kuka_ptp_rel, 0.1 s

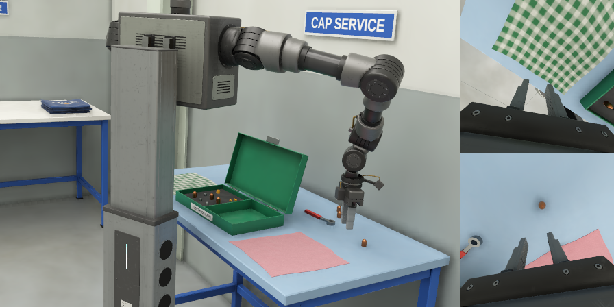R joints 56 82 -112 108 -37 -18 -23, 245 -537 69, 0 0 -100, -77 -64 0, 38. L joints 76 43 -125 127 -57 -34 -16, 306 290 107, 0 0 -100, -6 -100 0, 33. Torso joints 926. Base. Camera -1343 -1088 659, 82 52 -23, 54 -84 5

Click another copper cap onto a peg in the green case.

R: PTP_REL {A1 0.77, A2 -0.49, A3 -1.53, A4 -3.15, A5 1.31, A6 2.25, A7 -1.68}
L: PTP_REL {A1 0.02, A2 0.06, A3 0.01, A4 -0.03, A5 0.03, A6 0.06, A7 -0.09}
